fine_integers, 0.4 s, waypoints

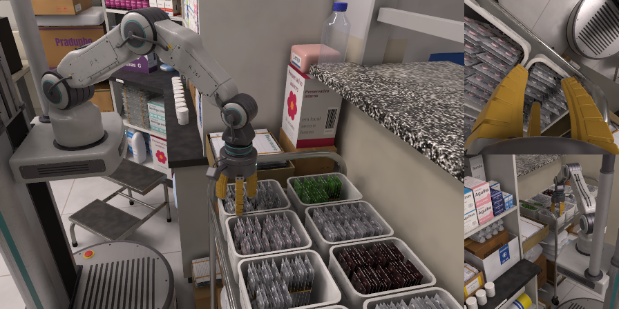R 475 -309 104, 0 0 -100, -79 61 0, 65. Camera 325 -946 623, 18 84 -50, 98 -20 1
47455,-30915,10449,-13884,28162,-50,6532

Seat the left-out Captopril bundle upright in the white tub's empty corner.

47473,-30871,12947,-13877,28151,-47,10046
